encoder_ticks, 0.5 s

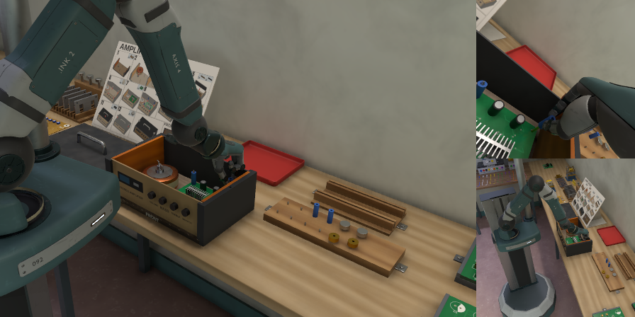R joints -73 36 124 -26 -1, 201 513 99, 6 15 -99, 27 95 16, 2, tips 16 35 125, 16 58 126, 7 45 67. Torso joints 649. Base. Camera 681 -410 722, -39 79 -48, 88 47 5
1216,2456,3457,1754,2032,2,16,35,125,16,58,126,7,45,67,649,0,0,2048

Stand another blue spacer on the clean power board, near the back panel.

1217,2520,3463,1641,2032,0,16,40,123,17,52,124,7,45,67,649,0,0,2048
